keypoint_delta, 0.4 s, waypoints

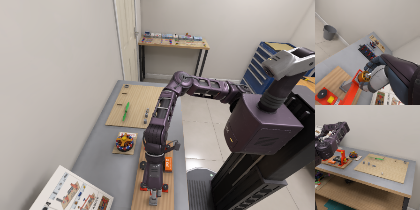R 19 569 195, -2 100 -1, -3 -1 -100, 32, tips 12 17 104, 20 61 106, 5 61 105, -9 35 50, -19 35 45. Base. Camera 1614, 3 66 75, 100 -4 0

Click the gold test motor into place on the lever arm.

R500492500500500496500500505t500500500i500500500m500500500r500499506l501498505
